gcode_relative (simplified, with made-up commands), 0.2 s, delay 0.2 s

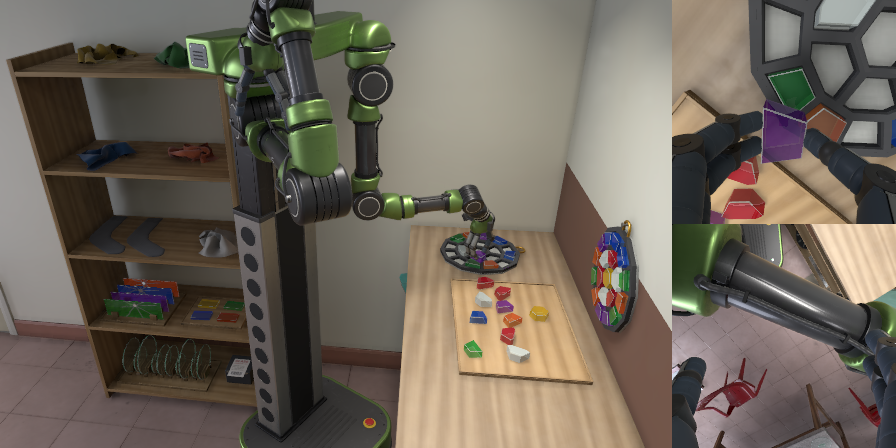R 232 -344 1566, 0 0 -100, 100 0 0, 126, tips 0 -75 146, 12 74 147, -12 74 147. L 346 522 884, 1 -1 -100, 33 94 0, 30, tips 0 23 145, 12 -24 146, -12 -24 146. Base. Camera 981 -1061 1855, -56 69 -46, 78 62 -2

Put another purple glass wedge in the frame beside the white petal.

T1 G91 G1 X0.0 Y-0.4 Z-0.1
T2 G91 G1 X-22.8 Y4.7 Z-7.6 A-0.3 B-0.3 C0.6 S15.2
